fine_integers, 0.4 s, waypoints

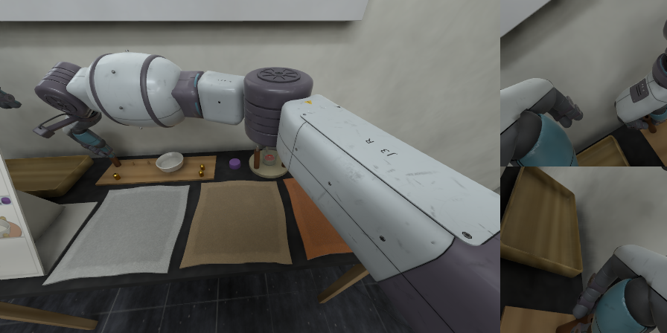R 753 438 76, 19 -10 -98, 46 89 0, 9, tips 22 42 154, 30 70 155, 5 73 155. L 659 557 259, 0 0 -100, -100 0 0, 119, tips 21 13 152, 30 -130 154, 6 -130 154. Base. Head -5 42. Camera 261 -7 416, 74 -6 -67, -9 -100 0
75332,43816,7561,7012,28493,-743,947,2186,4189,15383,3006,7046,15474,518,7307,15533,65861,55742,25913,22215,-22208,2,11900,2138,1349,15194,2994,-12957,15361,580,-13008,15449,0,0,0,-872,7333

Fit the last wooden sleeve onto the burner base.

75331,43818,9466,7013,28491,-742,0,2224,5018,15198,2978,6782,15289,560,6881,15329,65867,55741,25909,22214,-22208,1,11900,2138,1349,15194,2994,-12957,15361,580,-13008,15449,0,0,0,-872,7333
